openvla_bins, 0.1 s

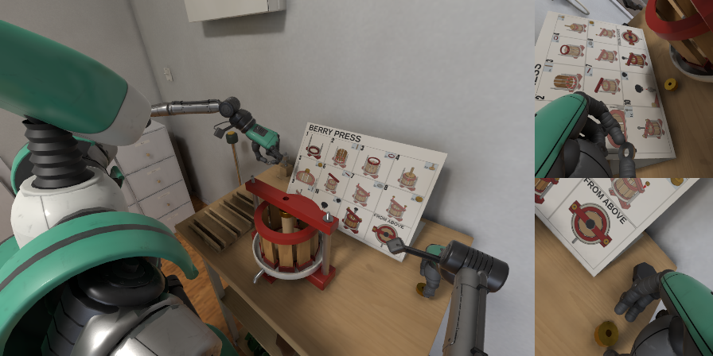R 364 237 553, 9 83 55, 49 -51 70, 39, tips 15 20 124, 24 74 125, 6 74 125, -10 40 66, -21 39 60. L 10 -49 816, 21 72 66, -87 -17 46, 7, tips 18 -31 107, 18 -61 108, 6 -45 63, -10 -42 56, -22 -42 51. Base. Camera 580, -10 -83 -54

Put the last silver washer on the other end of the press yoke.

128 128 128 128 128 128 104 128 128 128 128 128 128 128 128 128 128 128 128 128 128 128 123 129 111 128 128 128 0 128 128 128 128 128 128 128 128 128 128 128 128 128 128 128 128 128 128
